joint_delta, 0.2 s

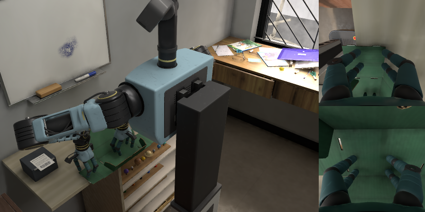R joints 45 22 -90 94 -136 77 169, 357 -31 867, 4 0 -100, 2 100 0, 63, tips 19 -40 130, 19 39 131, -19 40 131, -19 -40 131. L joints 70 47 -116 107 -119 57 72, 364 190 880, 0 0 -100, 100 0 0, 45, tips 19 29 131, 19 -32 132, -19 -28 131, -19 32 132. Torso joints 871. Base. Camera -526 713 1865, 55 -63 -55, -76 -65 0

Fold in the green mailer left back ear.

R495497496487493489497501t500500500i500501501m500500500r500500500 L505503503505507505497501t500501500i500501500m500498500r500498500 B500500500
